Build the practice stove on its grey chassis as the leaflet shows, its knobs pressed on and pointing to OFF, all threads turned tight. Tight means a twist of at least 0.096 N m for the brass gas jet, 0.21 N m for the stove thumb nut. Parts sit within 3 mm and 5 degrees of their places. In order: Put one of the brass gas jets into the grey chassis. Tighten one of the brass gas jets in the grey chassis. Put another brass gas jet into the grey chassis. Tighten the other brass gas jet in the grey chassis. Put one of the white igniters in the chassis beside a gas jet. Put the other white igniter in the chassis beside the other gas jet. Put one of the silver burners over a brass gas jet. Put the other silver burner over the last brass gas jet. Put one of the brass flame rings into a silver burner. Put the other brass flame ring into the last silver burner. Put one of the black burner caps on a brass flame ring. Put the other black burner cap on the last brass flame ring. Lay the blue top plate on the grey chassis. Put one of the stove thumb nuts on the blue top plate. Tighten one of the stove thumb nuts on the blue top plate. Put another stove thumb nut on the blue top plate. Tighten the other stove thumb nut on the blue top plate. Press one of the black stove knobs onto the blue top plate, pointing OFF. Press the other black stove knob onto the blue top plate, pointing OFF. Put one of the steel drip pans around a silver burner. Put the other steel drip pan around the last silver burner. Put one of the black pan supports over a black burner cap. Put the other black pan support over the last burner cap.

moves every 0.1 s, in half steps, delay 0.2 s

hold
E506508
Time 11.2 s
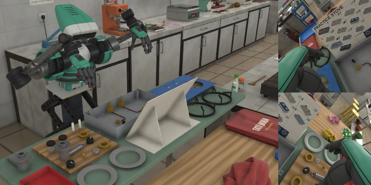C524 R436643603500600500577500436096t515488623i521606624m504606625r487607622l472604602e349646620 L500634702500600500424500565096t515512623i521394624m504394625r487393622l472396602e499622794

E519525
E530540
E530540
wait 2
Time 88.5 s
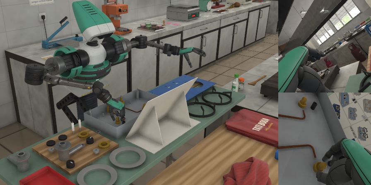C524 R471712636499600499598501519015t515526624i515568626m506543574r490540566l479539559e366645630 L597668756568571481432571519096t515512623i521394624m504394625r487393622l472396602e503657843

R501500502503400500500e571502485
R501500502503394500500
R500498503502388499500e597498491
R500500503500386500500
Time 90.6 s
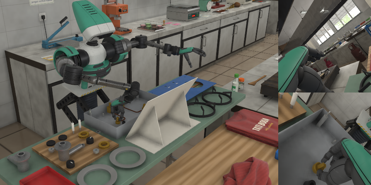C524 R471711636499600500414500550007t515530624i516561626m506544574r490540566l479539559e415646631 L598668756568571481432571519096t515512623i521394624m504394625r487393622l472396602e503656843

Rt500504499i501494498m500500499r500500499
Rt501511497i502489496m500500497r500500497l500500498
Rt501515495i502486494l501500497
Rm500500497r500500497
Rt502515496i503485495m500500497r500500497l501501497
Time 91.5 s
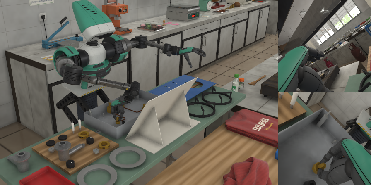C524 R471712636499600500414500550004t515532624i517558626m506544569r490540561l479540555e415646631 L597668756568571481432571519096t515512623i521394624m504394625r487393622l472396602e503656843

Rm500500497r500501498l500501498
R500500500500514500500e494492500
R500500500500536500500
R500500500499566498500t503514496i501485494m500501498r499501499l500501499
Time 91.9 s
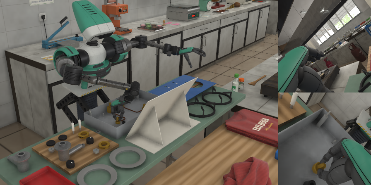C524 R471712636499600500414500550004t515532624i517558626m506544566r491540558l479540553e415646631 L598668756568571481432571519096t515512623i521394624m504394625r487393622l472396602e503656843

R500500500499592498500t503512497i501487495e449508483
R499500498500606500500r500501499
R499500498500610500500t502514496i502486495r500502499e419502482
R499500498500612500500
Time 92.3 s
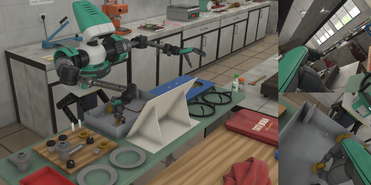C524 R471712636500600499443500582005t516532624i516558626m506545563r490541557l478542551e409646629 L598668756568571481432571519096t515512623i521394624m504394625r487393622l472396602e503657843

R499500498499614498500e396496491
R497500497499614498500
R497500497499612498500
R497500497500608497500e405494512
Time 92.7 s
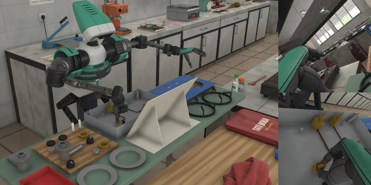C524 R471712636499600499519501598005t515532624i516558626m506545563r490543556l478542551e391646626 L598668756568571481432571519096t515512623i521394624m504394625r487393622l472396602e503657843

R496500498499604498500
R496500498499598498500
R497502500499590498500
R497500503499582498500
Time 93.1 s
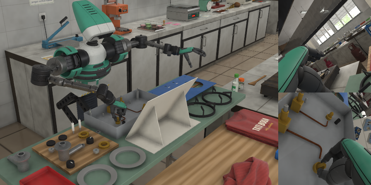C524 R471712636499600500583501556004t516533624i516559626m506545563r490543556l478542551e372645628 L598668756568571481432571519096t515512623i521394624m504394625r487393622l472396602e503656843

R497500503499580498500e477516507 Le500498500
R497502503498584501500i503484494
R497500500498586501500
R498500501497592500500
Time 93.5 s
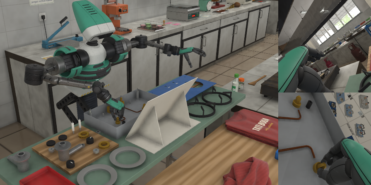C524 R471712636499600500600501505004t515533624i516559626m506545563r490543556l478542551e365646630 L598668756568571481432571519096t515512623i521394624m504394625r487393622l472396602e503656843

R498500501497602500500
R498500501497608500500
R500500503497610500500
R500500503498612501500e616488491
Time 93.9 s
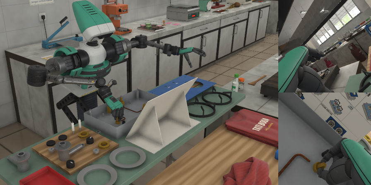C524 R471712635500600501577501436004t516533624i516559626m506545563r490543556l478542551e371646628 L597668756568571481432571519096t515512623i521394624m504394625r487393622l472396602e503656843

R500500503498614501500
R500500503497612503500e614498508
R500500503498612504500e604496514
R500500503500612503500e593472523
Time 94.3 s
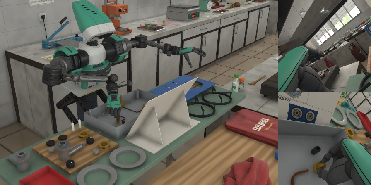C524 R470712635501600501506501400004t516533624i516559626m506545563r490543556l478542551e392644627 L597668756568571481432571519096t515512623i521394624m504394625r487393622l472396602e503656843

R500500503500612503500e584452531
R500498503498598501500e566450531
R500500503498578501500e545464525
R501500502501548502500e527480516
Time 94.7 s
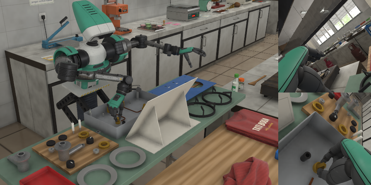C524 R470712636500600500432500426004t516533624i516559626m506545563r490543556l478542551e411639631 L597668756568571481432571519096t515512623i521394624m504394625r487393622l472396602e503656843

R500498500501520502500
hold
R500500500t501511497i502486495
Rt500510497i501488496
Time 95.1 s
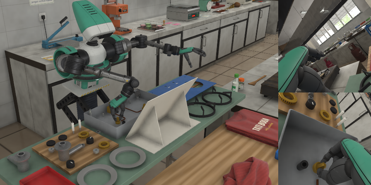C524 R470712636500600500410500457004t516533624i516558626m506545563r490543556l478542551e417634634 L597668756568571481432571519096t515512623i521394624m504394625r487393622l472396602e503656843

Rt500504499i500494498
Rt501500500i501500500
Rt500499500i500501500
Rt500499500i500501500
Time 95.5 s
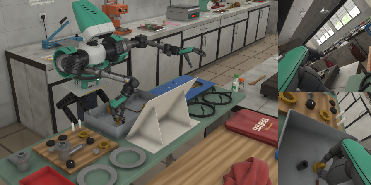C524 R470712636499600500410499457004t516532624i516559626m506545563r490543556l478542551e417634634 L597668756568571481432571519096t515512623i521394624m504394625r487393622l472396602e503656843

Rt500498500i500502500
Rt500496500i500503500
Rt500494500i500508499m500498503r500498503l501498502
Rt499496500i499506499m500498505r500498506l501497503
Rt499499500m500499508r500500505l500498505
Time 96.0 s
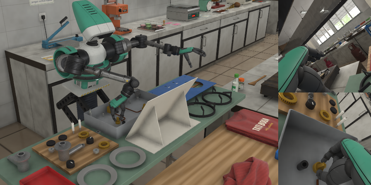C524 R470712636500600500410500457011t516528624i516563626m506545563r490543556l478542551e418634634 L598668756568571481432571519096t515512623i521394624m504394625r487393622l472396602e503656843

Rm500500506r500500503
R500500500500484500500m500500504r500500502l500499503
R500500500500460500500m500500502r500500502l501500502
R500498500500430500500m500500502r500500502e478478495
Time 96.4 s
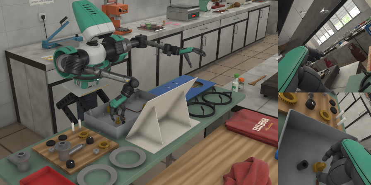C524 R470712636499600500410500456015t515526624i515568625m506543571r490541562l478539556e418634634 L598668756568571481432571519096t515512623i521394624m504394625r487393622l472396602e503656843

R500498500500408500500r500500502l500500502
R499498498500396500500m500501502e444472490
R500498500500394500500r500499501l500500501
R498500501500394500500r500499501e410514474
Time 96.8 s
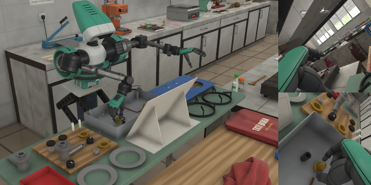C524 R471712636499600500438500422015t515526624i515568625m506543573r490541564l479539558e413631633 L598668756568571481432571519096t515512623i521394624m504394625r487393622l472396602e503656843

R498500501502394499500e392540471
R499500498502394499500e380556476
R499500498500392500500
R499498498500392500500e379554503
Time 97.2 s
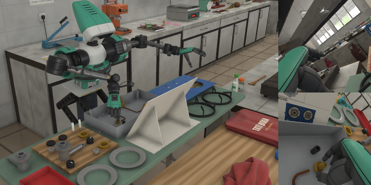C524 R471712636500600500511500401015t515526624i515568625m507544574r490540566l479539559e395632629 L598668756568571481432571519096t515512623i521394624m504394625r487393622l472396602e503656843

R499500498502394499500
R499502498502400499500
R500500497502408499500
R500500497502414499500
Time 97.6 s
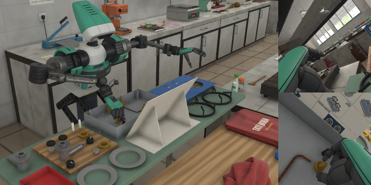C524 R471712636499600500583501444015t515526624i515568625m506544574r490540566l479539559e372643629 L597668756568571481432571519096t515512623i521394624m504394625r487393622l472396602e503656843

R500498497503418500500
R500498497503420500500
R500500497502420499500
R502500499502416499500e531516490
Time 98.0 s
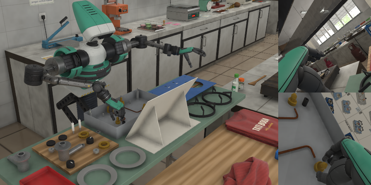C524 R471712636499600499600501503015t515526624i515568625m507544574r490540566l479539559e365646630 L597668756568571481432571519096t515512623i521394624m504394625r487393622l472396602e503656843

R500500500502410499500
R500500503503400500500
R501500502500394500500
R501500502500392500500
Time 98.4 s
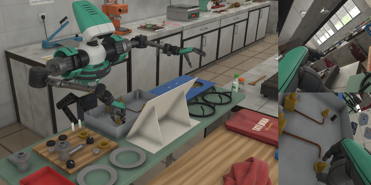C524 R470712636499600500579501561015t515526624i515568625m506544574r490540566l479539559e371648628 L597668756568571481432571519096t515512623i521394624m504394625r487393622l472396602e503656843

R500500503501392502500e598502496
R498500501501392502500
R498500501500392500500e599494508
R498500501498392501500e593488513
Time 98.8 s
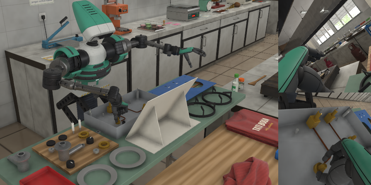C524 R471712636500600500523500597015t515526624i515568625m506544574r490540566l479539559e389650626 L598668756568571481432571519096t515512623i521394624m504394625r487393622l472396602e503656843

R499498498498396501500
R499500498498414501500e563494515
R499498498498436501500
R499498498497464503500
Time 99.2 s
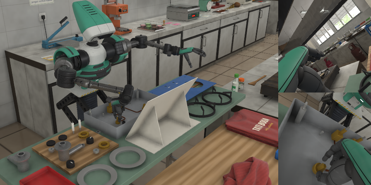C524 R471712637500600501442499582015t515526624i515568625m506544574r490540566l479539559e407649628 L598668756568571481432571519096t515512623i521394624m504394625r487393622l472396602e503656843

hold
hold
hold
Rt500503500i500498500
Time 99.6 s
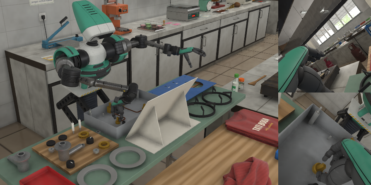C524 R470712636499600500426499567015t515526624i515568625m506544574r490540566l479539559e412648630 L597668756568571481432571519096t515512623i521394624m504394625r487393622l472396602e503656843

Rt500505500i500496500
Rt500505500
Rt500504500i500496500
Rt500499500i500496500
Ri500496500
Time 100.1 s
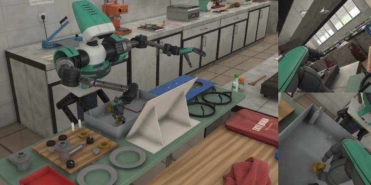C524 R471712636499600500426500567010t515529625i515565625m507544574r490540566l479539559e413648630 L597668756568571481432571519096t515512623i521394624m504394625r487393622l472396602e503656843

Ri500496500
Ri501496500
Ri501496500
Ri501495500
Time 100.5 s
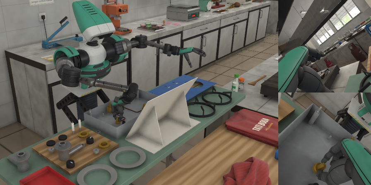C524 R471712636499600500426500567009t515528625i515561625m506544574r490540566l479539559e413648630 L597668756568571481432571519096t515512623i521394624m504394625r487393622l472396602e503656843

Rt500504499i500497499
Rt501509498i501494497m500500498r500500498l500501499
Ri501493497m500500497r500500497l501500497
Rt500508498m500500497r500500497l501501497
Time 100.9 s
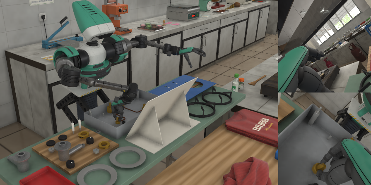C524 R470712636499600500426500567007t515529624i516558626m506544574r490540566l479539559e412648630 L597668756568571481432571519096t515512623i521394624m504394625r487393622l472396602e503656843

Rt500506499i501494499m500500497r500500497
Rm500500497r500500497l500500498
Ri501494498m500500497r500500497l500500498
Rm500500497l500500498
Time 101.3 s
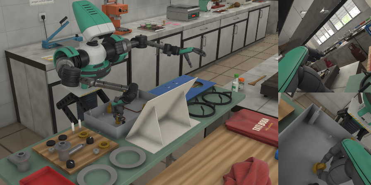C524 R471712636499600500426500567005t515530624i516558625m507544571r490540562l479540556e413648630 L598668756568571481432571519096t515512623i521394624m504394625r487393622l472396602e503656843

R500500500502506499500
R500500500500526500500m500500497r499501499l500501499
R499500498499550498500e471498490
R499500498499578498500
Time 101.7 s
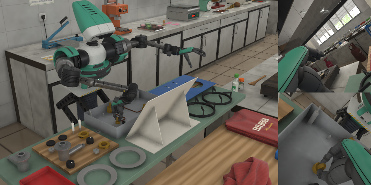C524 R471712636499600500428500570005t515530625i516558625m507544567r490540559l479540554e412648630 L598668756568571481432571519096t515512623i521394624m504394625r487393622l472396602e503656843

R500500500500598500500t502507498i501494498r500501499
R500500500500606500500t503508498i501492498m500501499l500501499e417500486
R499500498499608498500t503510497i501491497m500501498r500501498l500501498
R499498498499608498500t503511497i501489496r500501498
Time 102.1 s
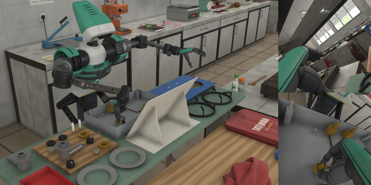C524 R471712636499600499470500595005t514531624i516557625m507544565r490541559l478541553e403649627 L598668756568571481432571519096t515512623i521394624m504394625r487393622l472396602e503656843

R499500498500608497500t504512497i502488496e402498502
R499500498500608497500t504513496i502486495r500501499
R497500497499606498500
R496500498499600498500
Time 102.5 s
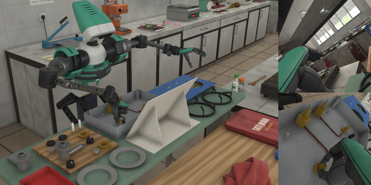C524 R471712636499600499554501584004t514532624i516558625m507545563r490542556l478542551e384648626 L598668756568571481432571519096t515512623i521394624m504394625r487393622l472396602e503656843

R497500500499592498500i502487495m500500499e442492515
R497500500499586498500
R497500500500584500500
R496500501500584500500
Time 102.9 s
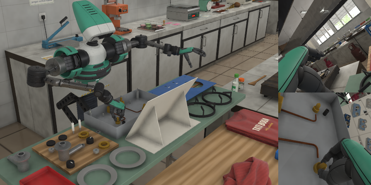C524 R471712636499600500593501537004t514533624i516558626m507545563r490543556l478542551e368647629 L598668756568571481432571519096t515512623i521394624m504394625r487393622l472396602e503656843

R496500501497586500500e496512501
R497500500497588500500t504510497
R497500500497594500500
R498498501497602500500
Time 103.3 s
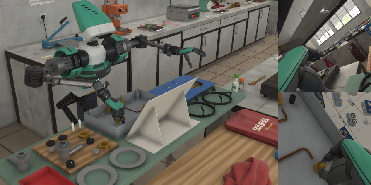C524 R471712636499600500595501470003t514534623i516559626m507545562r490543556l478542551e365648630 L598668756568571481432571519096t515512623i521394624m504394625r487393622l472396602e503656843

R498500501498608501500e591484481
R498500501498608501500
R497498503498608501500
R498498504497608503500t501510497i502485495e613496501
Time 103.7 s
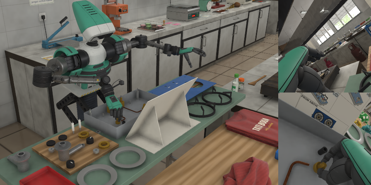C524 R471712635500600501550501414004t516533624i516559625m507545562r490543556l478542551e376647627 L597668756568571481432571519096t515512623i521394624m504394625r487393622l472396602e503656843

R498500504497608503500
R498500504498608501500e601486517
R498500504500608503500e590462523
R498500504500608503500e584444531
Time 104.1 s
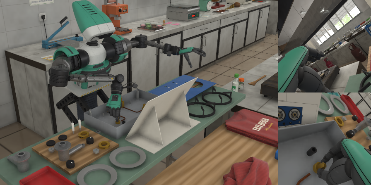C524 R470712635501600500475500403004t515533624i516558626m507545562r490543556l478542551e398646627 L598668756568571481432571519096t515512623i521394624m504394625r487393622l472396602e503656843

R498498504500596503500e564454530
R500498503498576501500e545464525
R500498503500548500500e530470520
R500498503500522500500
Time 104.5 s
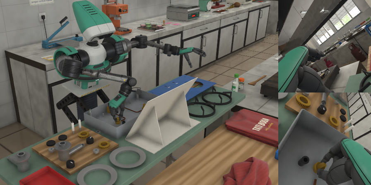C524 R470712636500600500417500444004t516532624i516558625m507545562r490543556l478542551e414637632 L598668756568571481432571519096t515512623i521394624m504394625r487393622l472396602e503656843

Rt501510497i502487495
Rt501512497i503486495
Rt501511497
Rt500505499i501493498
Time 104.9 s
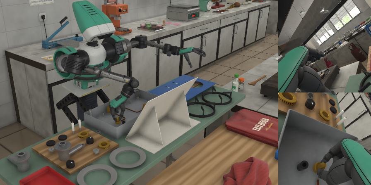C524 R470712636500600499409500458004t516532624i516558625m507545562r490543556l478542551e418634635 L598668756568571481432571519096t515512623i521394624m504394625r487393622l472396602e503656843

Rt500500499i499500500
Rt500499500i499501500
Rt500498500i499501500
Rt500498500i499501499
Rt500497500i499503499
Rt500495500i500508499m500500502r500498504l500500502
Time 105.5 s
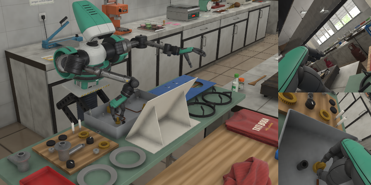C524 R470712636500600499410500457007t516531624i516560626m507545562r490543556l478542551e418634635 L598668756568571481432571519096t515512623i521394624m504394625r487393622l472396602e503656843

Rt500497500m500499507r500499504l500500503
Ri500504500m500499505r500497504l500499503
Rm500499508r500499505l501498506
R500500500500486500500m500500502l501497504
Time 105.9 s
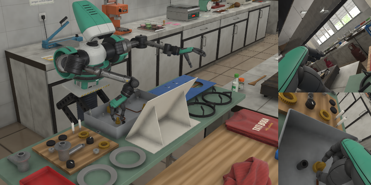C524 R470712636500600499410500457015t516526624i515567625m507544565r490541559l478542553e418634635 L598668756568571481432571519096t515512623i521394624m504394625r487393622l472396602e503656843

R500500500500462500500m499500502r500501503l501499503
R499500498500434500500m499500502r500500502l500500502e479480497
R499498498500410500500r500500502
R500498500500396500500m500500502e451474492
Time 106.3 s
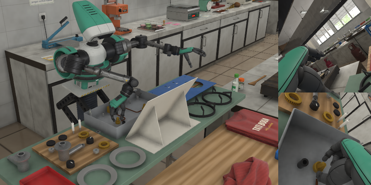C524 R470712636500600500416499446015t515526624i515568625m507544571r490540564l479539558e417633634 L598668756568571481432571519096t515512623i521394624m504394625r487393622l472396602e503656843

R500500500501392502500m500500502e429490481
R500498500501392502500e410512474
R500500500502394499500e392536471
R500500500502394499500e383552476
